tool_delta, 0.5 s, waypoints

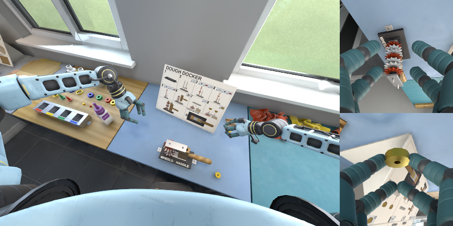R 323 595 307, -37 82 43, -75 1 -66, 21, tips 18 -17 131, 19 20 131, -19 8 128, -19 -7 128. L -157 482 309, 35 91 -23, 55 0 83, 35, tips 18 25 132, 19 -26 131, -19 -26 131, -19 26 131. Base. Camera 703, 0 83 56, 100 0 0

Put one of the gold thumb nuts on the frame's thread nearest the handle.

R430662477452499434485t500506499i500490497m500503501r500497501 L500500500500500501501i500499500m500500500r500500500 B500500500
